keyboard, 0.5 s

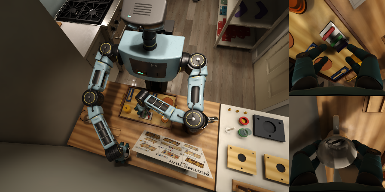R -220 939 0, 0 100 0, 23 0 97, 67, tips 19 -42 131, 19 42 131, -19 42 131, -19 -43 131. L -90 929 289, -7 100 -4, -86 -8 -49, 47, tips 19 32 130, 19 -31 131, -19 -31 131, -19 31 131. Base. Camera 1035, -8 92 39, 100 9 0

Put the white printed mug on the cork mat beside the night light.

R> a6 r32 w2 x15 thumb 0 -2 1 index 0 2 1 middle 0 2 1 ring 0 -2 1
